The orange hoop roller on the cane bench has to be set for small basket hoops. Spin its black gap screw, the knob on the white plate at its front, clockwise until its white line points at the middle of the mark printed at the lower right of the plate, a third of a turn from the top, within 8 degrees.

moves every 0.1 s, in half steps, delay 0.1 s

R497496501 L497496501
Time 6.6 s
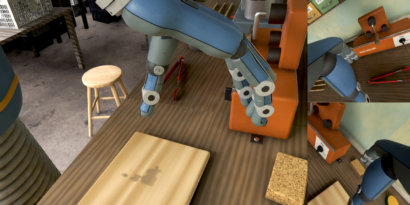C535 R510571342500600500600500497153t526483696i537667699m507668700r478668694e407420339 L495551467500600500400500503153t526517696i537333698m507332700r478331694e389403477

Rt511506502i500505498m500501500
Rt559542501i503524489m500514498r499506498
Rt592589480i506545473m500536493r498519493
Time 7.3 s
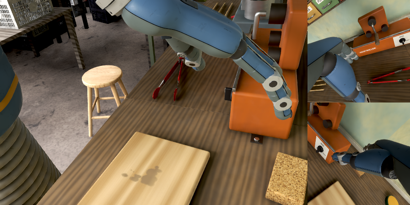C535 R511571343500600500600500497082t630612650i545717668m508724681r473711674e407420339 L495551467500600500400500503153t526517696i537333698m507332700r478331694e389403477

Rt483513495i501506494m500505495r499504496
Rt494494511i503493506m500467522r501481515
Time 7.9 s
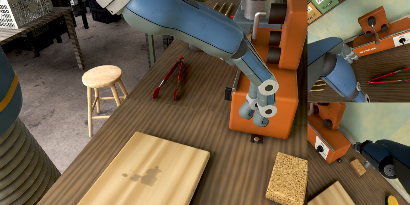C535 R510571342499600500600501497000t584644643i549696684m509617693r475633691e407420339 L495551467500600500400500503153t526517696i537333698m507332700r478331694e389403477

Rt484490502i501497500r502487440
Ri500499499m500501489
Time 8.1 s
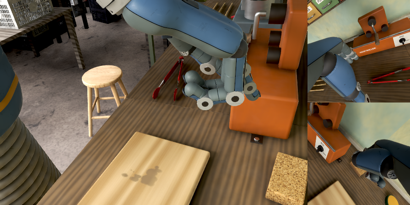C535 R510571342499600500600501497000t560630651i550677694m509563614r482559614e407420339 L495551467500600500400500503153t526517696i537333698m507332700r478331694e389403477

Rt499498500i500499499r500501495
R494502513499502497500t500498500i500503498
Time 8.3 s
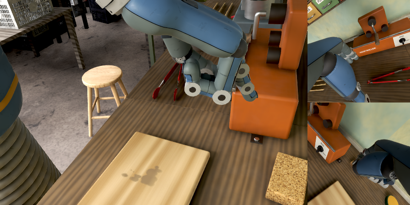C535 R510571342500600500600500497000t556626651i550673696m509564605r482560597e407420339 L495551467500600500400500503153t526517696i537333698m507332700r478331694e389403477

R487508535498508492500i501504497m500500499
R478516564497514486500 L497498501
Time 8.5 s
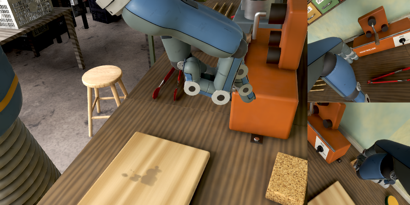C535 R510571343500600500600500497000t556625652i549670698m509564604r482560595e407420339 L495551467500600500400500503153t526517696i537333698m507332700r478331694e389403477

R474524590496518481500e502526650
R471532605493520477500e500540664
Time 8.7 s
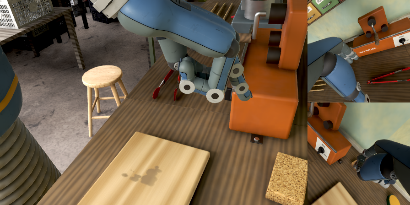C535 R509572347504600500600496493000t556624652i549669698m509564603r482560595e407420347 L495551466500600500400500503153t526517696i537333698m507332700r478331694e389403477

R473540613492522476500e500552661
R478546614492522476500e501562652
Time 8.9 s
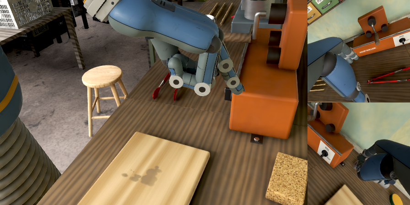C535 R508575356511599498599489487000t556624652i550669698m509564603r482560595e406421361 L495551467500600500400500503153t526517696i537333698m507332700r478331694e389403476

R482548614494522480500e512566612
R486550612496520481500e528566565
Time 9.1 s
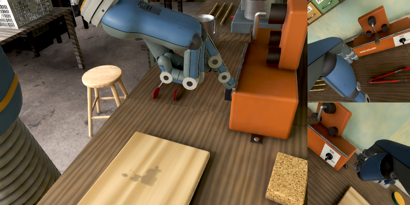C535 R506578366518598495596481480000t556624652i550669698m509564603r482560595e405426374 L495551467500600500400500503153t526517696i537333698m507332700r478331694e389403477

R490550610496518483500i500506497e545566526
R493554604495514485500e559572500
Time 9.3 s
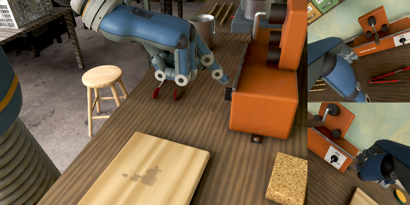C535 R505582375524597492593474474000t556624652i550669698m509564603r482560595e405431383 L495551467500600500400500503153t526517696i537333698m507332700r478331694e389403476

R499554602497512486500e574582481
R505556596499510490500e580594470
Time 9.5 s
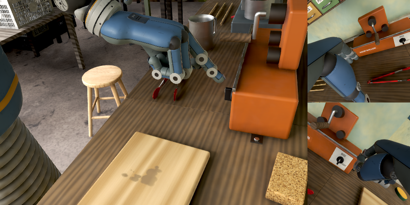C535 R505587385529595488590469470000t556624652i549669698m509564603r482560595e409436384 L495551467500600500400500503153t526517696i537333698m507332700r478331694e389403476

R514556590501508491500e581602466
R521556575502504494500e574602466
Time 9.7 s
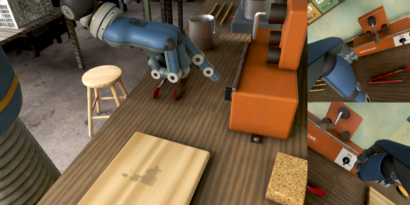C535 R505592393532594486588465467000t556624652i549669698m509564603r482560595e415443383 L495551467500600500400500503153t526517696i537333698m507332700r478331694e389403476

R527552558e566598464
R530544535502498497500e557586458
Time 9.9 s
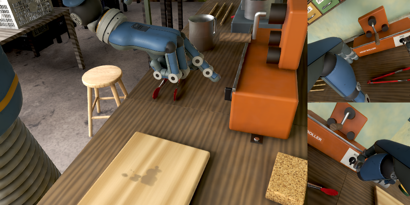C535 R507597401533593484586463464000t556624652i549669698m509564603r482560595e421452381 L495551467500600500400500503153t526517696i537333698m507332700r478331694e389403476

R529536518504498498500e551574449
R525526502e543560447
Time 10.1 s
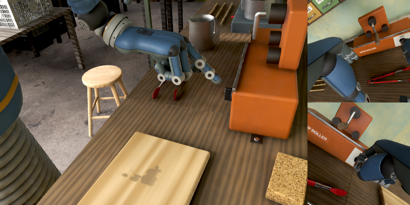C535 R510602405533593483586463464000t556624652i549669698m509564603r482560595e426459379 L496551467500600500400500503153t526517696i537333698m507332700r478331694e389403476

R522518495e536550451
R515510491e524536466
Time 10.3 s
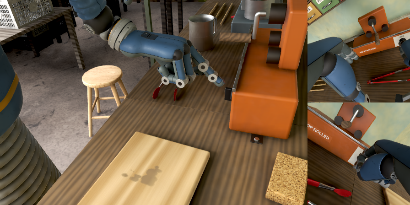C535 R512605406533593484586463464000t556624652i549669698m509564603r482560595e429464375 L495551467500600500400500503153t526517696i537333698m507332700r478331694e389403476

Re515524481
hold
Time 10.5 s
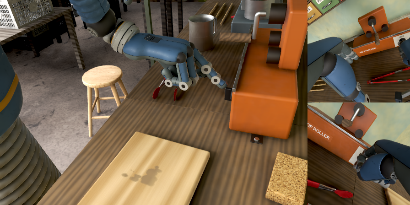C535 R514606405534593484586463464000t556624652i549669698m509564603r482560595e432467372 L495551467500600500400500503153t526517696i537333698m507332700r478331694e389403476

hold
R498496499
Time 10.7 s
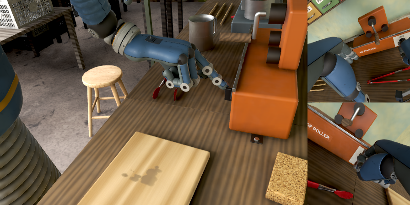C535 R514607405534593485586463464000t556624652i549669698m509564603r482560595e432467371 L495551467500600500400500503153t526517696i537333698m507332700r478331694e389403477

hold
hold
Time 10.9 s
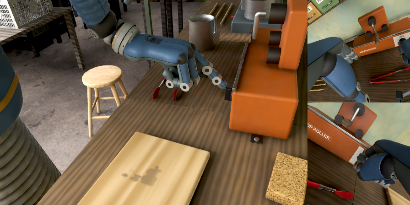C535 R514606405534593485586463464000t556624652i549669698m509564603r482560595e432467371 L495551467500600500400500503153t526517696i537333698m507332700r478331694e389403477

hold
R495494497
hold
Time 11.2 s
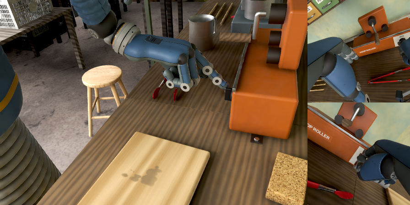C535 R514606405534593485586463464000t556624652i549669698m509564603r482560595e432467371 L495551467500600500400500503153t526517696i537333698m507332700r478331694e389403477

hold
R499496497
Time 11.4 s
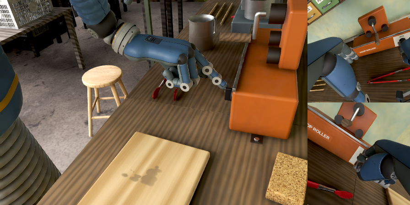C535 R514606405534593485586463464000t556624652i549669698m509564603r482560595e432467370 L495551467500600500400500503153t526517696i537333698m507332700r478331694e389403477

hold
hold
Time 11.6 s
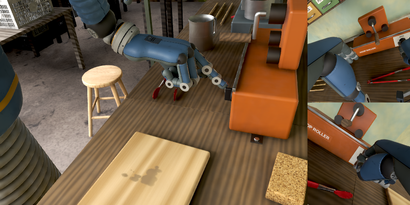C535 R514606405534593485586463464000t556624652i549669698m509564603r482560595e432467370 L495551467500600500400500503153t526517696i537333698m507332700r478331694e389403477

R499500490e511518483
R498502480501500498500e515520469
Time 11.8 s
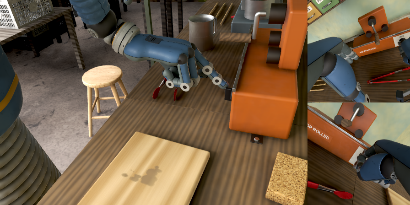C535 R514606405534593485586463464000t556624652i549669698m509564603r482560595e432467370 L495551467500600500400500503153t526517696i537333698m507332700r478331694e389403477

R496502473e519522460
R493500474e517520459
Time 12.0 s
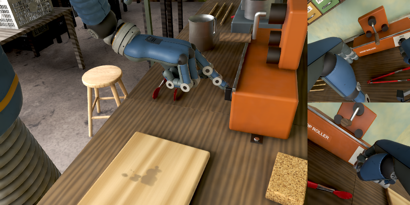C535 R514606404534593485586463464000t556624652i549669698m509564603r482560595e433467368 L495551467500600500400500503153t526517696i537333698m507332700r478331694e389403477

R491498477i501506496
R490498475i500507495
